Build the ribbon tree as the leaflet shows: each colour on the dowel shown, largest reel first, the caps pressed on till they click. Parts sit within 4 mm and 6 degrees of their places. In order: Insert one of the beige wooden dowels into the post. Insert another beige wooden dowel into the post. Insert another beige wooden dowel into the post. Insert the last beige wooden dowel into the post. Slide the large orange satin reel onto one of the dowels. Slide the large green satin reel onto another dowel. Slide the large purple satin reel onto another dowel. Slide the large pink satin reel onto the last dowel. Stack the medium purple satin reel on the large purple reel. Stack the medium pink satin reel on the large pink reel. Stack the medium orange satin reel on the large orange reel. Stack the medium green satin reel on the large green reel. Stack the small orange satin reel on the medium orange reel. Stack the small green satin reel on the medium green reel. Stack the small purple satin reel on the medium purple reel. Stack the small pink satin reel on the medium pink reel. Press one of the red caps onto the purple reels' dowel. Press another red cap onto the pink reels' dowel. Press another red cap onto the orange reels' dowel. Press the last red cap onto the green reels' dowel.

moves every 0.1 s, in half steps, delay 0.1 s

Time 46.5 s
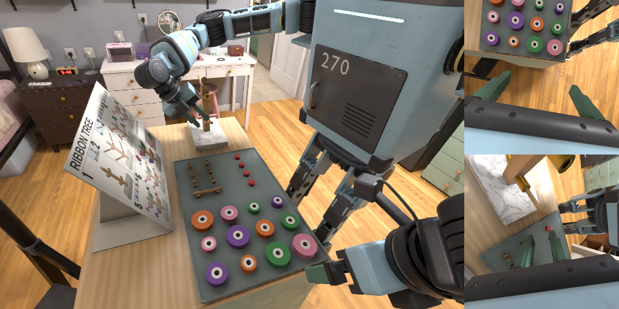C539 R479598410558580518580440509028e484536466 L546588290490593536597501523110e629540266

R504496452516534510500
R507498450516532510500
R507498450514532511500
R505500450514534511500
R506502452516534510500
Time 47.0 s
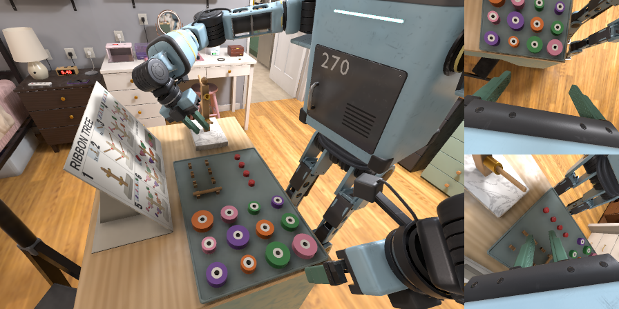C539 R481597396555583512582449475028e483535458 L546588290490593536597501523110e629540266

R507504450516532510500
R507504450516532510500
R505506450516532512500
R505508450516532512500e504492462
R505508450514534511500e505492458
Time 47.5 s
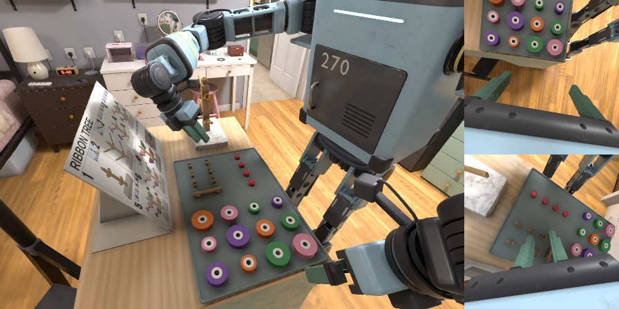C539 R482599383550586509574463443028e484535448 L546588290490593536597501523110e629540266

R505510450514532509500e507496459
R504514452516532510500
R504520452518532510500
R502518451516532512500
R503526458516532512500
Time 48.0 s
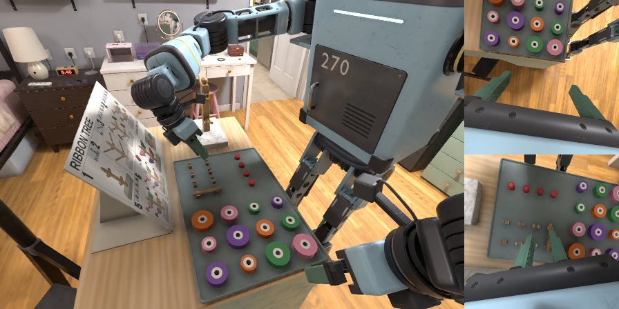C539 R483602369545589507555479419028e486535435 L546588290490593536597501523110e629540266

R502534462516532512500
R501542467514530511500
R501548476514526511500
R499550485509518508500
R499540494503510503500
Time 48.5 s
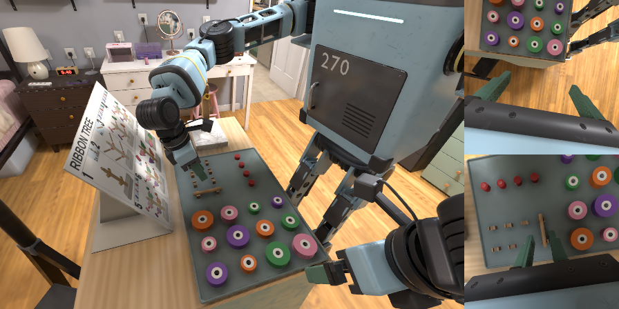C539 R484614361539592509534495406028e492540424 L546588290490593536597501523110e629540266

R498524500
hold
R500500498
hold
hold
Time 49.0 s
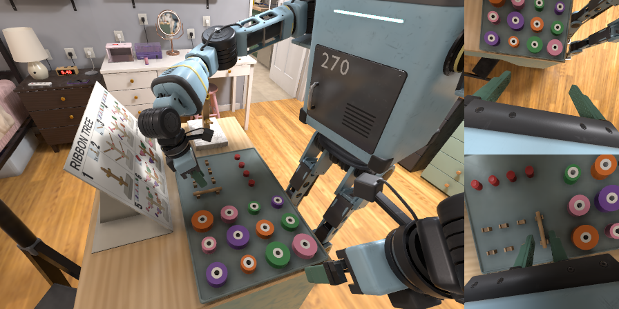C539 R484617361539592508532495405028e493542423 L546588290490593536597501523110e629540266

hold
R504522501
R506544501
R508554502e518526483
R504550501
R502538500
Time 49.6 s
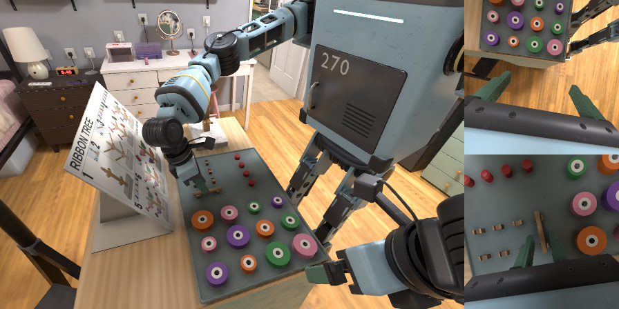C539 R485626361539592508532495405028e496547420 L546588290490593536597501523110e629540266

R502526502
hold
R500502500
R500502500500500500472
hold
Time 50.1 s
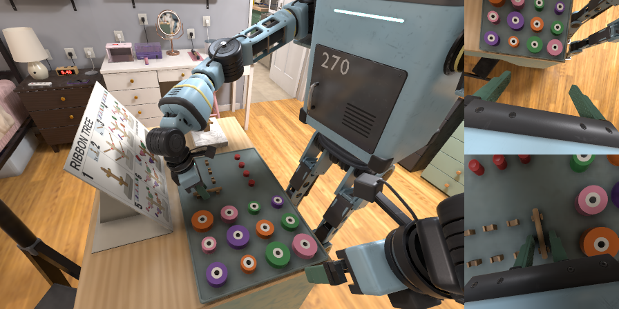C539 R485630362539592508532495405028e498550419 L546588290490593536597501523110e629540266

hold
hold
hold
hold
R500474500500500502500
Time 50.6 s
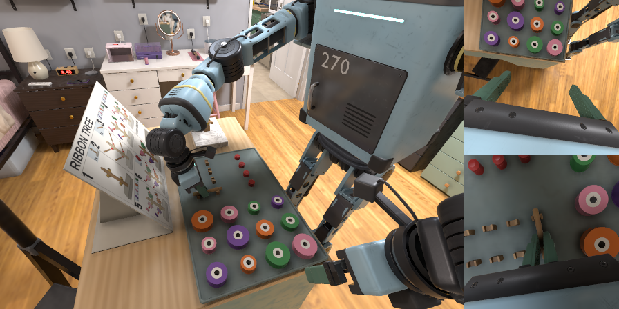C539 R485630362539592508532495405009e498550419 L546588290490593536597501523110e629540266

R500448502500496502500
R497436512497484505500
R499438522494472507500
R498444528494466509500e468448544
R500452531494466509500
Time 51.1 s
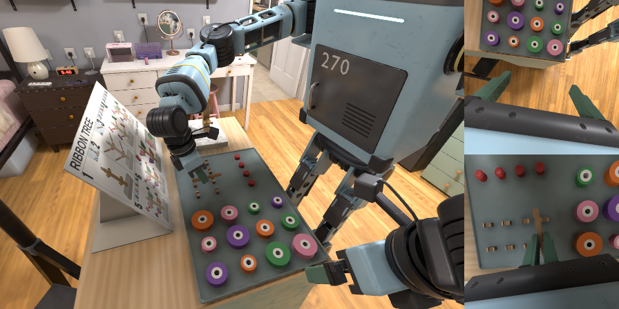C539 R485615365531595511549494413009e489538429 L546588290490593536597501523110e629540266

R501458535492466509500
R500460539492464510500
R499464543492464510500
R499466545494464511500
R501468545494464511500
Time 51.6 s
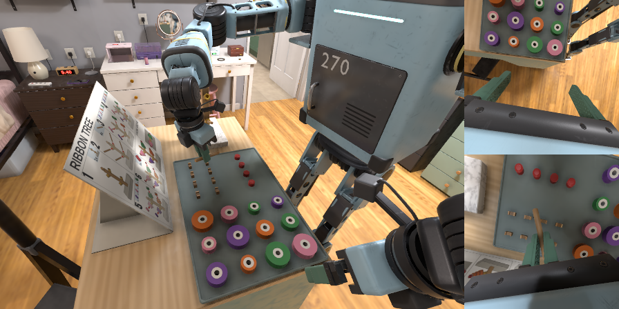C539 R485605376517598511575495434009e484529444 L546588290490593536597501523110e629540266

R501470545492466509500
R500470549492466509500e492468558
R500470549492464510500e495466560
R500470549492464510500
R502470549492466510500
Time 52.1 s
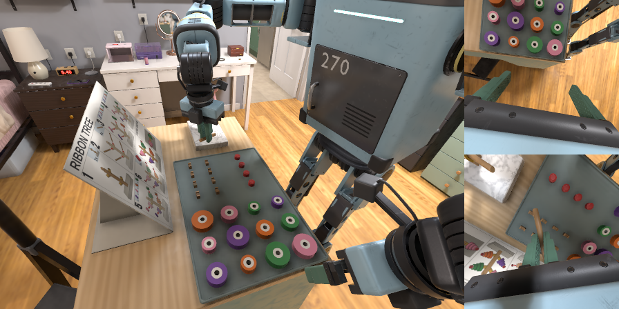C539 R485596389503600507593499463009e482521460 L546588290490593536597501523110e629540266

R501472551492466510500
R501472551492464510500
R501470551492464510500
R503470554492466510500
R503470554492466510500
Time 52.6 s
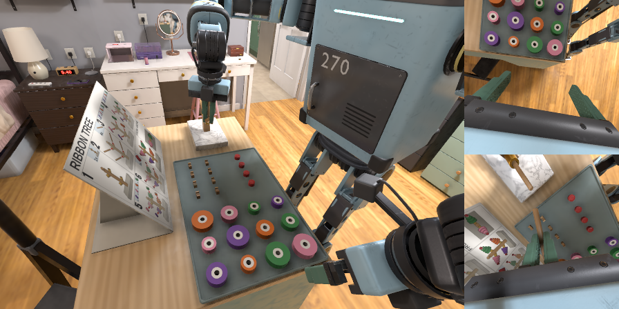C539 R485588403492600497600508495009e485516480 L546588290490593536597501523110e629540266

R501470553492466510500
R501468553492468510500
R503468554494472509500e536490579
R504472548496480507500e534490562
R504478540497490503500
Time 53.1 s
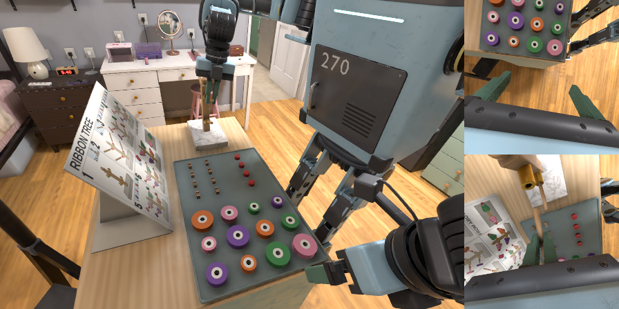C539 R486580418484598487596518521009e494514501 L546588290490593536597501523110e629540266

R501490523
hold
R500500500
hold
R500500500
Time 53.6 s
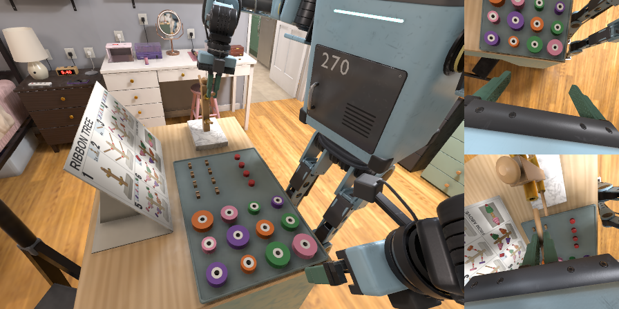C539 R486579421484598486596519522009e496514505 L546588290490593536597501523110e629540266

R497502503
R496506509
R496506511
R496506511
R495508513
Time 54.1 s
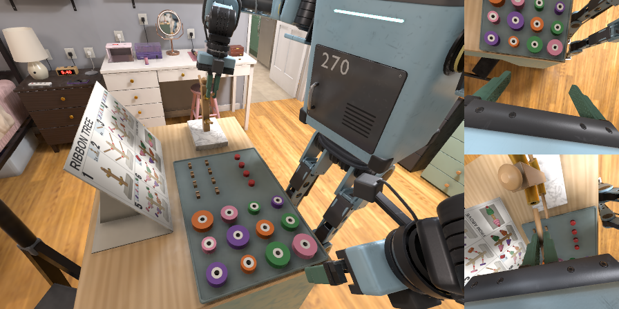C539 R485580423484598486596519522009e497515507 L546588290490593536597501523110e629540266

R495508515
R498506510
R499502504
hold
hold
R496506511
